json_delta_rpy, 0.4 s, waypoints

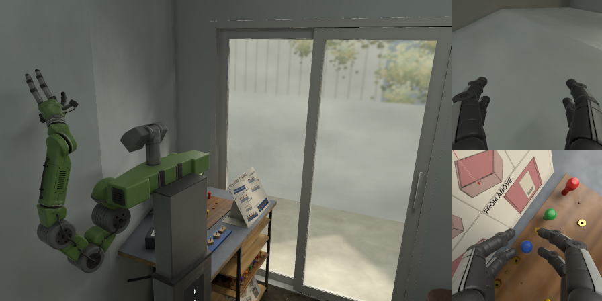R 398 -809 91, 27 -28 -92, -73 -68 -1, 36, tips 18 -26 147, 18 26 147, -18 26 146, -18 -26 147. L 264 283 950, 66 -31 68, 26 -76 -60, 126, tips 18 74 147, 18 -74 147, -18 -74 147, -18 74 147. Base. Camera -952 1047 1099, 50 -82 -28, -85 -52 2

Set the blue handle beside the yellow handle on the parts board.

{"right": {"position": {"x": 2.3, "y": -1.5, "z": -50.8}, "rotation": {"roll": -0.9, "pitch": 0.0, "yaw": -0.6}, "thumb": {"thumb_x": 0.0, "thumb_y": -0.4, "thumb_z": 0.0}, "index": {"index_x": 0.0, "index_y": -0.4, "index_z": 0.1}, "middle": {"middle_x": 0.0, "middle_y": 0.1, "middle_z": 0.0}, "ring": {"ring_x": 0.0, "ring_y": 0.7, "ring_z": 0.2}}, "left": {"position": {"x": -0.8, "y": 0.8, "z": 0.0}, "rotation": {"roll": -0.1, "pitch": -0.1, "yaw": 0.0}, "index": {"index_x": 0.0, "index_y": -0.1, "index_z": -0.1}, "middle": {"middle_x": 0.0, "middle_y": -0.1, "middle_z": -0.1}, "ring": {"ring_x": 0.0, "ring_y": 0.1, "ring_z": -0.1}}, "base": {"forward": -0.1, "left": 0.0, "turn_left": 0.0}}
